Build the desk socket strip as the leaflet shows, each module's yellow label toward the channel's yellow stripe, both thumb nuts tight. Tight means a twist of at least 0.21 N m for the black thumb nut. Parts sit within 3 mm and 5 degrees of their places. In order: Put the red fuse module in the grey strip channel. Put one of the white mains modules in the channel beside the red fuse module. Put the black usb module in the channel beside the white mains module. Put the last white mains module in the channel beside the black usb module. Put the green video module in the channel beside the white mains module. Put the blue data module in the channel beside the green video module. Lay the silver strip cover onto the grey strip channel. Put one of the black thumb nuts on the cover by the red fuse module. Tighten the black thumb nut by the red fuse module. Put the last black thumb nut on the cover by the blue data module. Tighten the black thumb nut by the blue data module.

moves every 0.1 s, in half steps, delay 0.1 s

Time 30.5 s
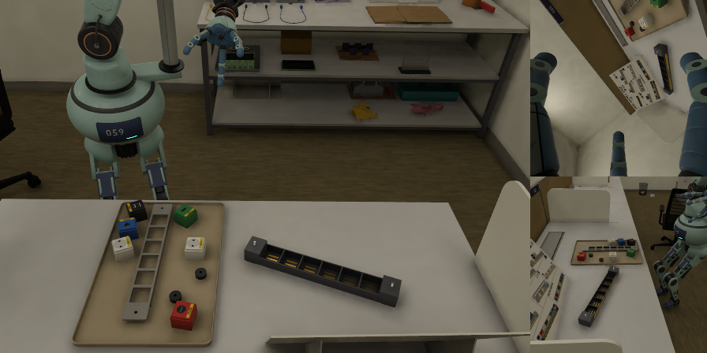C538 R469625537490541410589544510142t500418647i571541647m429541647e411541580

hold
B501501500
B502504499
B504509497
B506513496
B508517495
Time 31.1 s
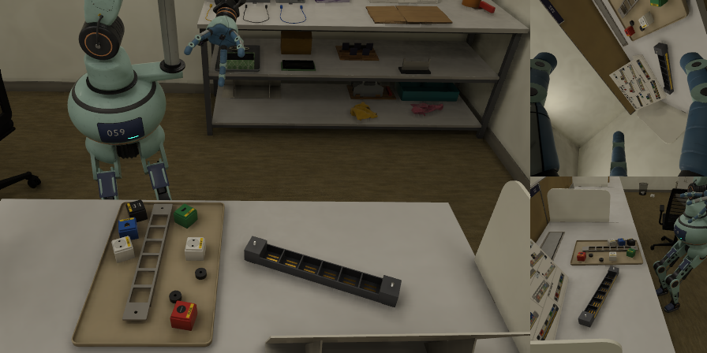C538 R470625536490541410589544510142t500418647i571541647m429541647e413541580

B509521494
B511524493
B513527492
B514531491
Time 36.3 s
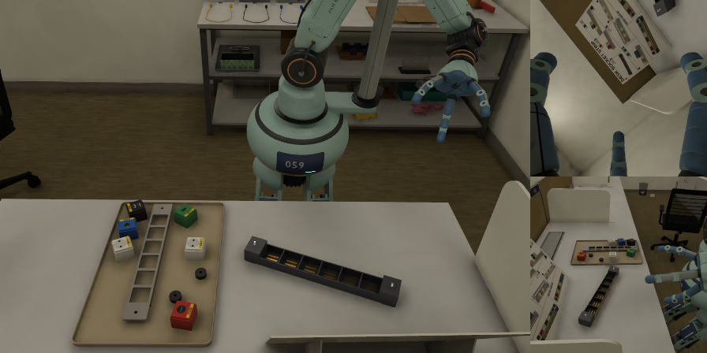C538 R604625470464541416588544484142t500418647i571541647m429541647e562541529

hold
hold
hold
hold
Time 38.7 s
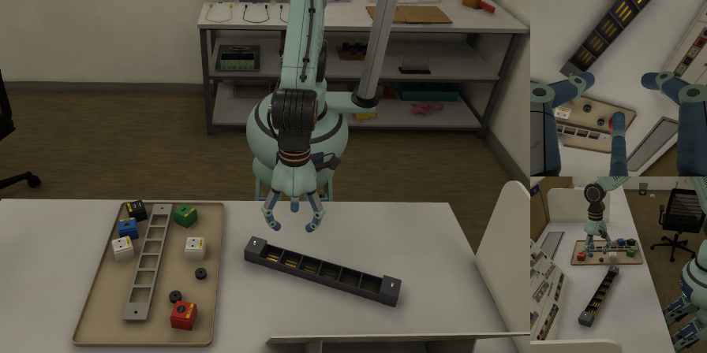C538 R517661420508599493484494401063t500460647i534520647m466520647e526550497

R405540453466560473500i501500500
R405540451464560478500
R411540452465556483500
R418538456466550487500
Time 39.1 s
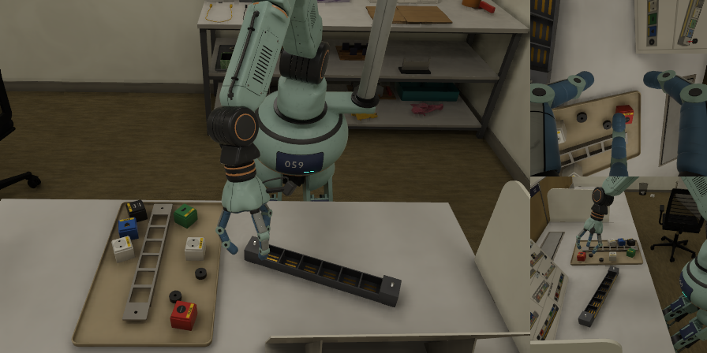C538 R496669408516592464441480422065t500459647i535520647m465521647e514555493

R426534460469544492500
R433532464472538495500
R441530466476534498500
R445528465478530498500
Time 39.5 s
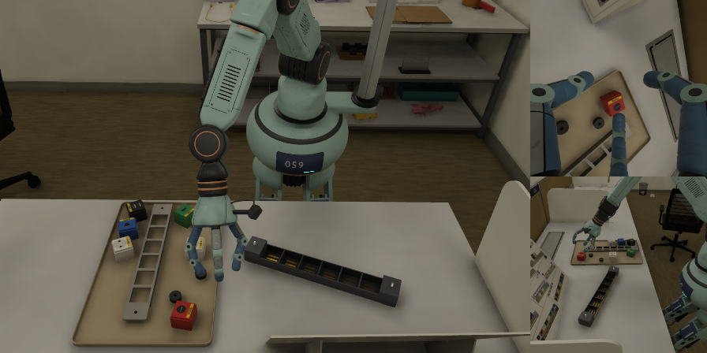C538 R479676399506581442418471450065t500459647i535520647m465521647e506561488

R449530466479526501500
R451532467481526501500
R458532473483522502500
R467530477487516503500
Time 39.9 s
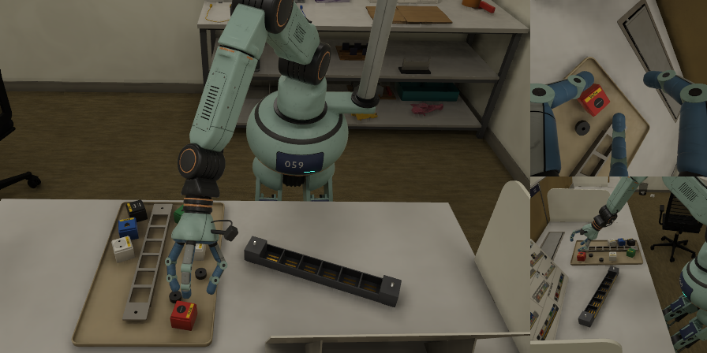C538 R465683392492571430410465475065t500459647i535520647m465521647e500571482

R480530482491510502500
R491528487
R498516493498502501500
hold
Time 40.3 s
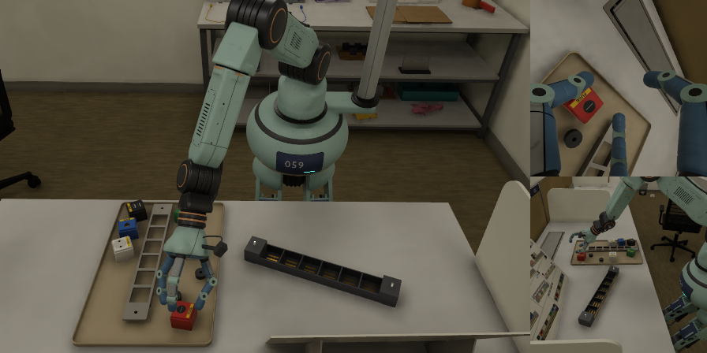C538 R461688389488569428409464480065t500459647i535520647m465521647e498576479

R502500500
hold
R500504500
R500516508
R499530518500498498500
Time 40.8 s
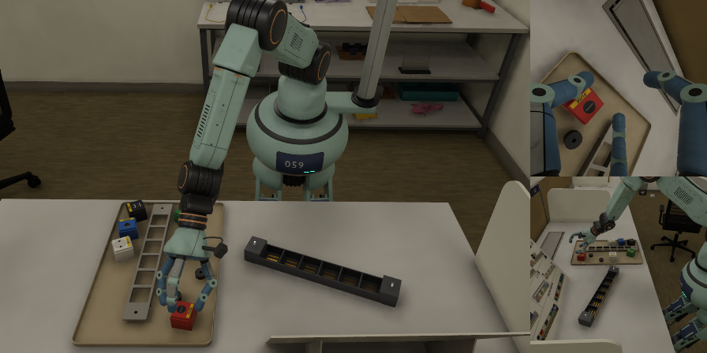C538 R462688389487568428409463481065t500459647i535520647m465521647e498576478

R499540518
R498544514t500507500i495497500m505497500
R500534506t500513500i489494500m510494500
R501524502t500513500i489494500m510494500
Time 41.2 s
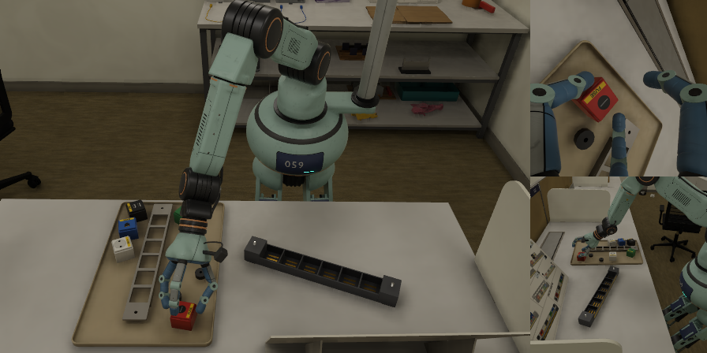C538 R461696392489568428409464480063t500461647i535520647m466520647e496580477

R502512500t500513500i489494500m511493500
Rt500499500i489494500m499499500
Rt500500499m502495499
Rt500507497i497498497m507491496
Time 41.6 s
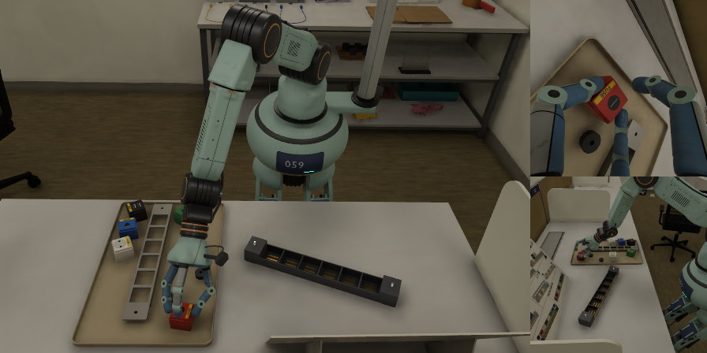C538 R462699393489568428409464480042t500471648i521512647m473521648e495582476

R500504500t500514496i494497495m512488495
Rt500516495i492495494m514486494
hold
Ri497498498m513483494
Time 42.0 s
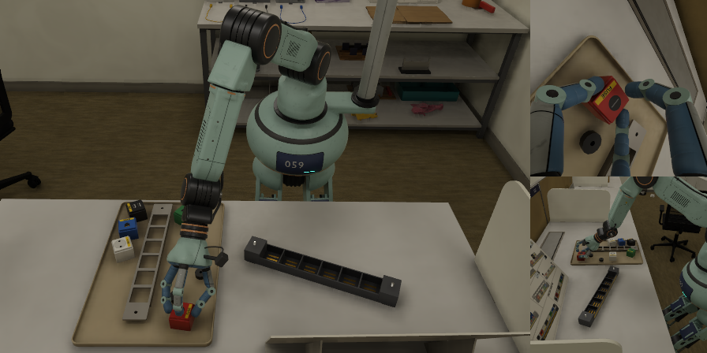C538 R462699393489568428409464480035t500472647i513508643m475521647e495583476

Ri499500500m512483494
hold
hold
R500480500m511482494
R506456501498498500500
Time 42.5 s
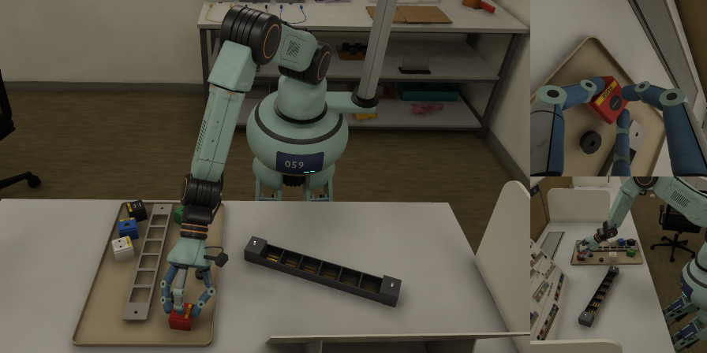C538 R462698393489569428409464480032t500473647i510506641m475521647e495581476

R523434506498490500500
R547426510500480500500
R576436518500470498500m514487494
R599456524499462496500
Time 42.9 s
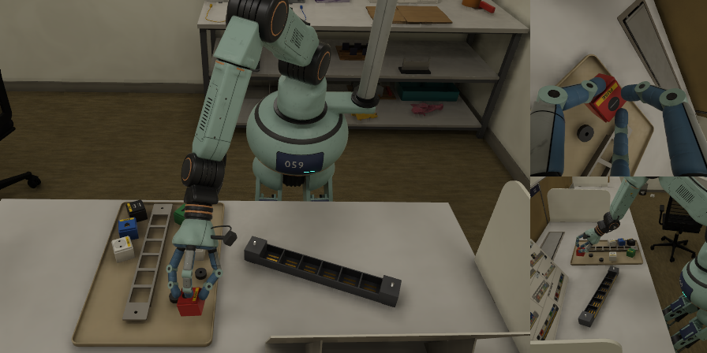C538 R469685395496568427411464471030t500474647i510506641m474520647e498573481

R611480527499458496500
R617494528499454496500
R615500526499450496500
R619502527500448494500
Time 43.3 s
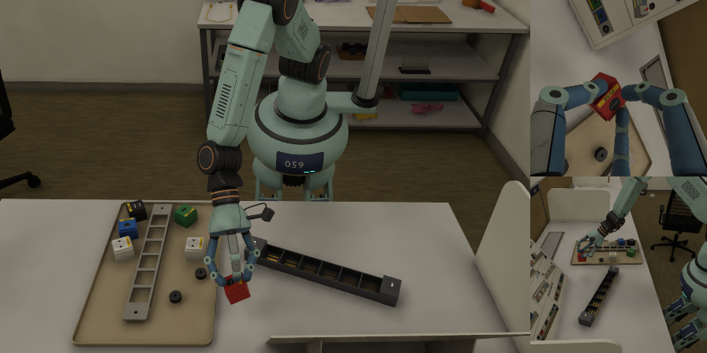C538 R494681400521567429424465445028t500477646i510506641m476520647e504565485

R617502526501448494500t500509497m512486494
R617502526501446494500
R619500527501446494500
R615500526501448494500
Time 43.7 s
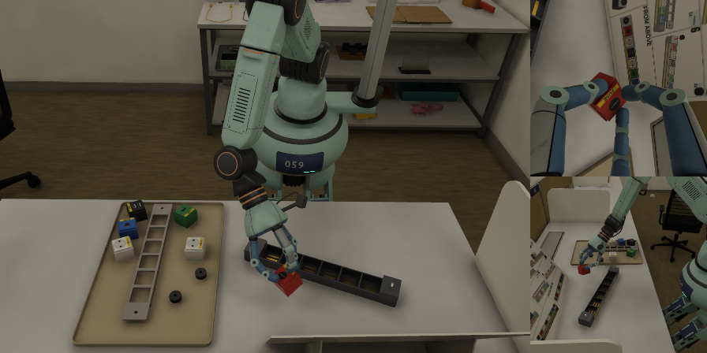C538 R523681407551566445452468418028t500477646i510506641m476520647e510565483

R618500524501450496500
R620502525501452496500
R618502524503456497500m511485494
R608506524503462497500
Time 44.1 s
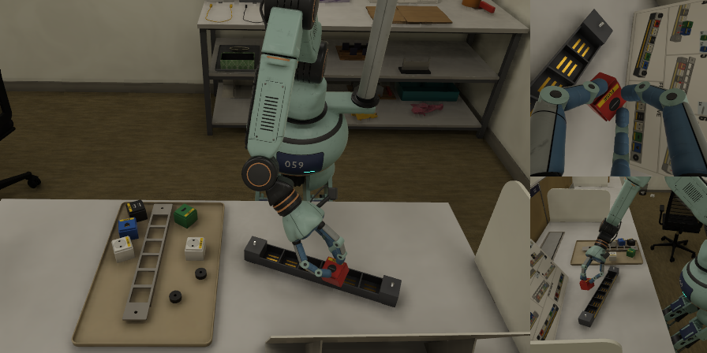C538 R545681412567565463479470407028t500477646i510506641m476520647e516566480

R594510520501470496500t500507497i502501501m509486495
R575514515501478496500t500508496i501500500m511485494
R551520511500488498500t500507497i502501501m510486495
R527522507500494500500t500504499i505503503m506490497
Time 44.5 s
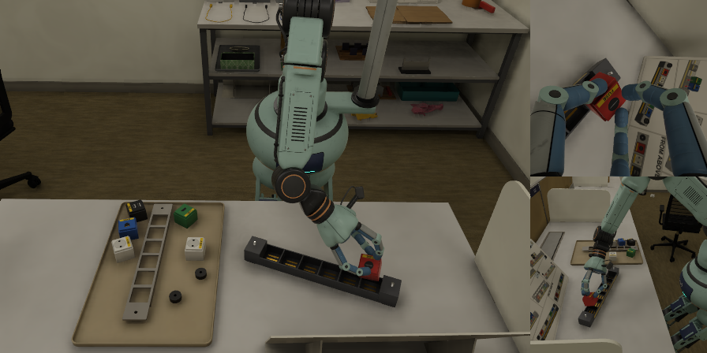C538 R564683417574564478497471404029t500476646i511507641m475519647e523569477

R510514502t500503499i507503503m505491497
Ri505503502
hold
Rm507493497
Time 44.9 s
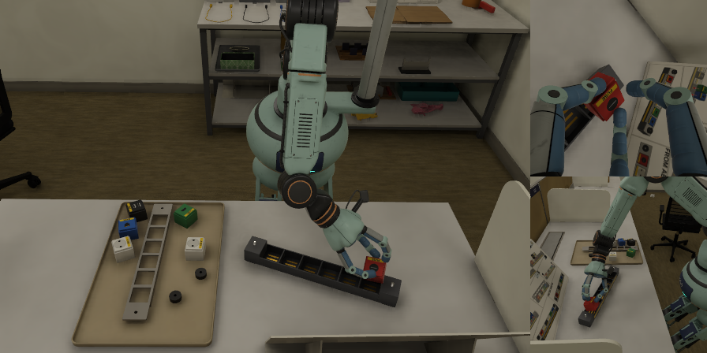C538 R566686417574564480499471404035t500475646i517510644m474517647e525571475

hold
R501500502492502506500
R503502503482502512500
R505502505480500515500
R503504505479500517500
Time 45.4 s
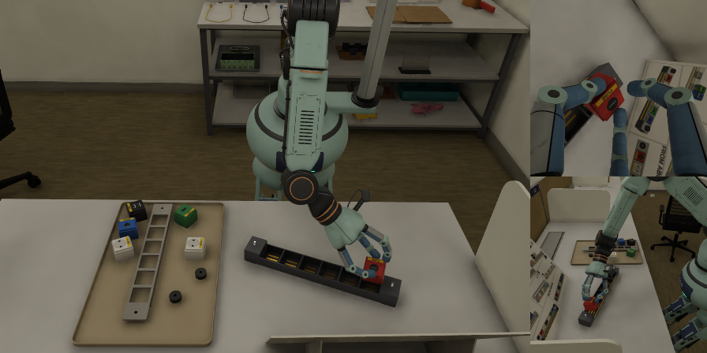C538 R567686418571566475499465406035t500475646i517510644m474517647e526569476

R503504505479502517500
R502504507480502515500
R501506504487502511500
R500510500
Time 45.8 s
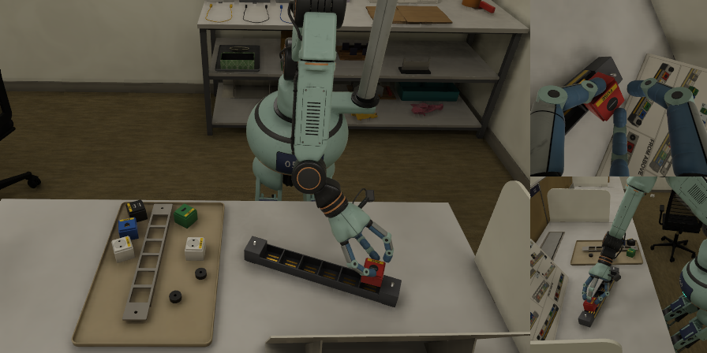C538 R567687419563569464504451413035t500475646i517510644m474517647e529566479

R500512500m507494497
R500510500
R502510500
R502512499
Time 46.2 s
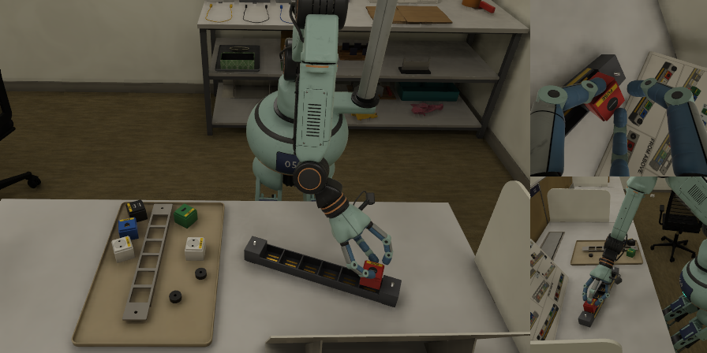C538 R567690419561570462504449414035t500475646i517510644m474518647e530567478

R502510499
R502508499
R503504497
R501502494
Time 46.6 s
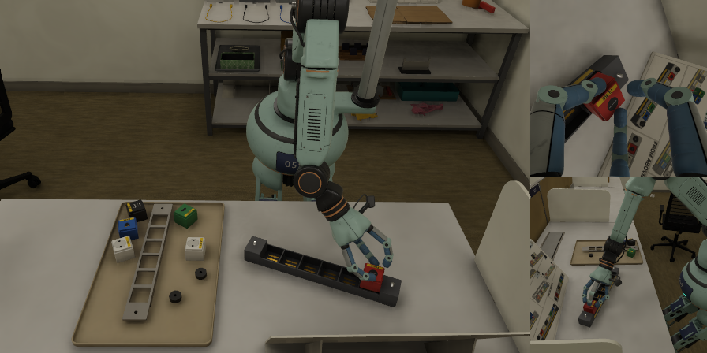C538 R567692418561570462505449414035t500475646i517510644m474518647e530568477

R501500496496500501500
R502502500491500504500
R501504504488500505500
R501506504488500505500m508495497
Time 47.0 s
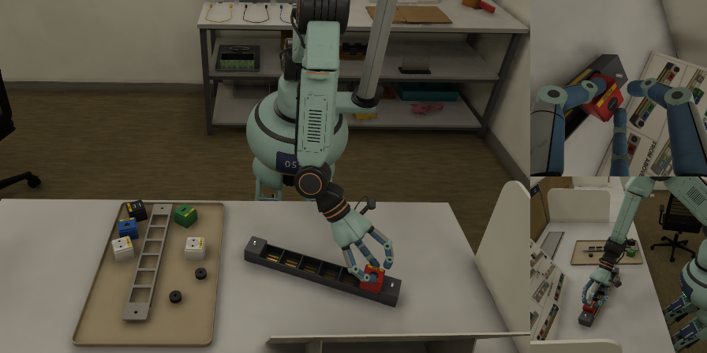C538 R568692418560569460505447415035t500475646i517510644m474517647e530569477

R501508504491500504500
R501508502t500506498i499499499m509494496
R500510500t500507498i497498499m511493496
R500510500i496497498m512492495
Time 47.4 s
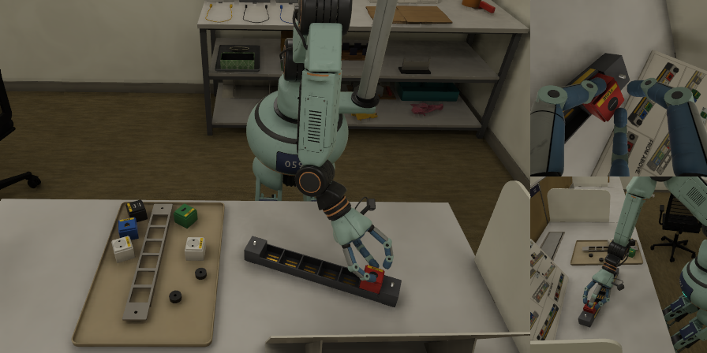C538 R568693419558568456507442419035t500475646i517510644m475518647e531569476

R500512500500500502500t500509497i496497498m513491495
R500512500t500509497i496497498m514490494
R502512500500498502500t500510496i496498498m515489493
R502512499500498502500t500509497
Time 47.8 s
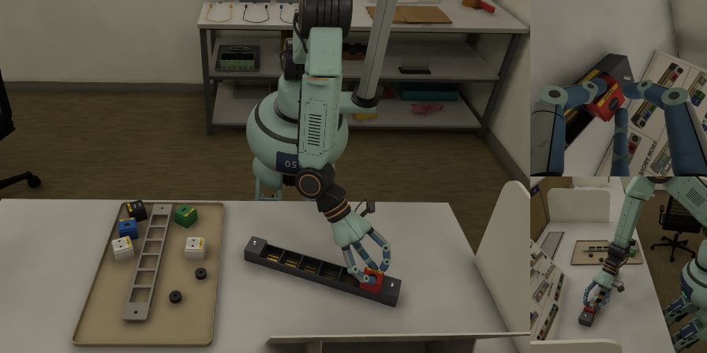C538 R568696419558569456507442419030t500476646i512507642m475519647e531571475

R502510499
Rm514488494
hold
hold
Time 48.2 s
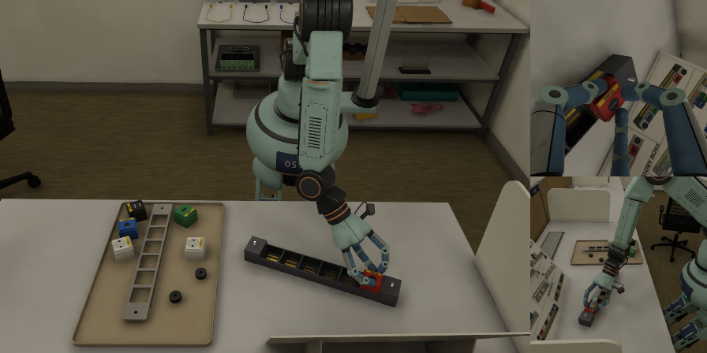C538 R568697419557569456508442419028t500476646i510506641m475519647e532572474

R500502498t500505498m507494497
Rt500500499m501500500
Rt500498500i502501500m498501500
Rt500496500i504502500m496502500
Rt500489501i515508503m490504500
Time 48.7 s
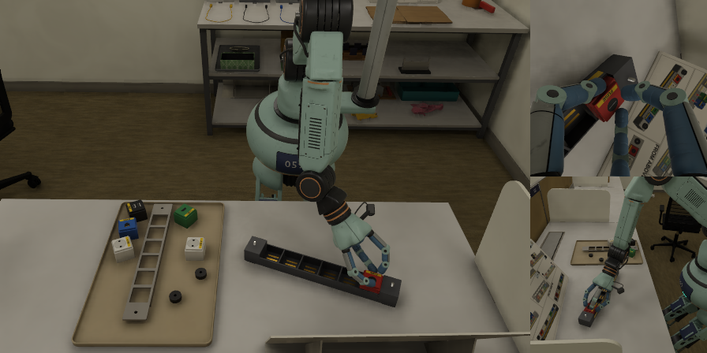C538 R568698419557569456508442419031t500474646i511506641m474520647e532572474

Rt500483501i520512505m489503500
Rt500487501i518511505m494500500
Rt500494500i512507503
Ri507504501
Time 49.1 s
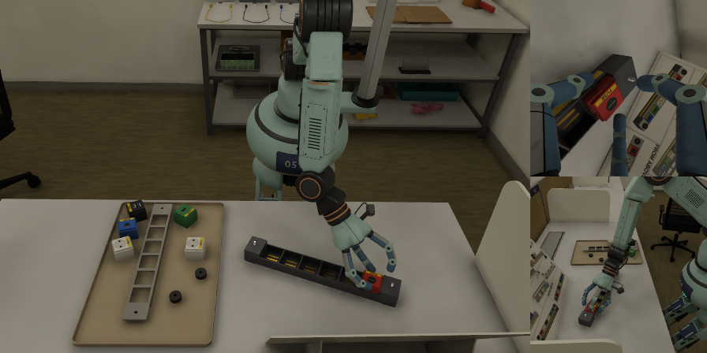C538 R568698419557569456508442419063t500458647i530517646m464522647e531572474

Rt500501500m500499500
R498490501t500501500
R493470502
R474456504502502500500
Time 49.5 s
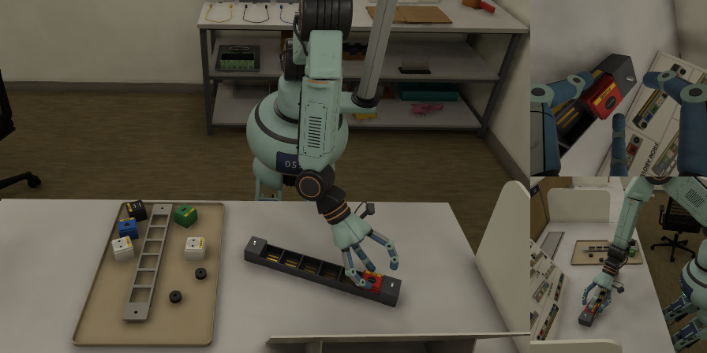C538 R567695419557569456508442419066t500459647i535520646m464521647e531570476

R442450508502506500500
R412456512504510499500
R391472515505514497500
R382490515505516497500
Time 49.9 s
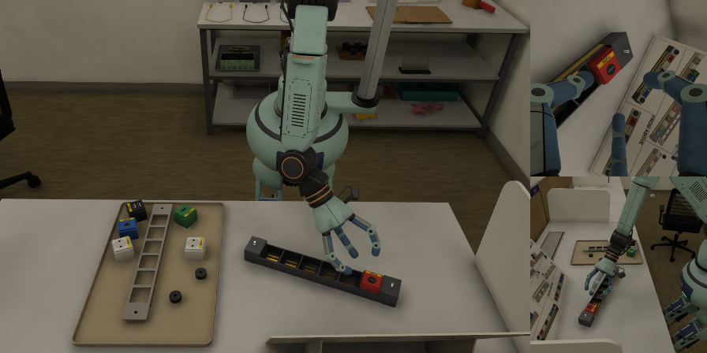C538 R553686421555570454503443418066t500459647i535520646m464521647e525563482

R380498517507516498500
R380500517507518498500
R380500517507520498500
R382500517507520498500
